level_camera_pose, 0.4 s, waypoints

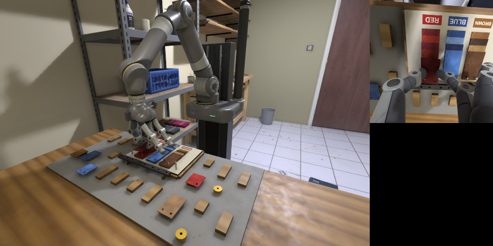R -177 325 649, 2 100 3, 85 0 -52, 21, tips 0 -24 176, 30 118 163, 0 21 178, -30 122 159. Base. Camera 408, -1 35 94, 100 3 0
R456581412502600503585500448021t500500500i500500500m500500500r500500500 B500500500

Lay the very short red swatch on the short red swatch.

R456582412502600504585500448006t500502499i500504496m500497499
